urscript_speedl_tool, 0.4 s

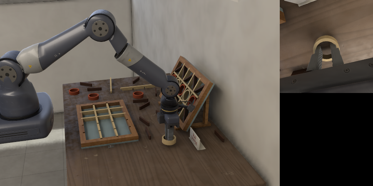R 100 723 1182, 0 100 0, 22 0 -97, 22. Base. Camera 755, -1 41 91, 100 2 0

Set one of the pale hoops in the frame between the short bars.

speedl(in_tool([-0.116, -0.155, -0.056, 0.00, 0.00, 0.00]), a=5)
rq_move(194)
set_base([0.000, 0.000, 0.000])
